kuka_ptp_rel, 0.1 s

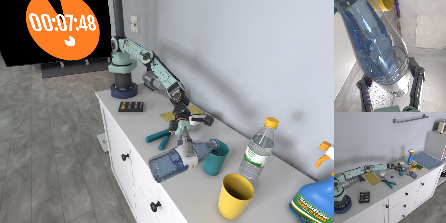R joints 36 90 -42 28 14 18 -50, 420 -576 125, 18 -91 -37, 28 -32 91, 60. Camera 418 -894 457, -13 84 -52, 98 18 5

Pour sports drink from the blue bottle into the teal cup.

PTP_REL {A1 0.00, A2 -0.02, A3 -0.01, A4 -0.05, A5 -0.01, A6 0.07, A7 -0.01}
GRIP(50.9)
